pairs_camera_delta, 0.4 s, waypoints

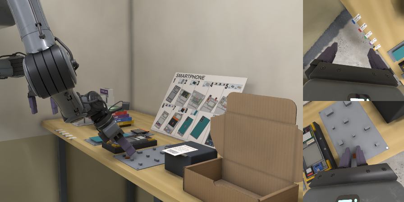R -73 166 1084, 60 75 29, 28 15 -95, 19. L -464 43 1387, 8 97 25, 96 0 -29, 94. Base. Camera 1180, 0 -99 -15

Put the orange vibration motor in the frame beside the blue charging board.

R: position x=-2 y=+9 z=+2 rotation rx=+0.2 ry=-0.5 rz=+0.2 | L: position x=+0 y=+0 z=+0 rotation rx=+0.1 ry=+0.0 rz=+0.1 | base forward=+0 left=+0 turn_left=+0.0
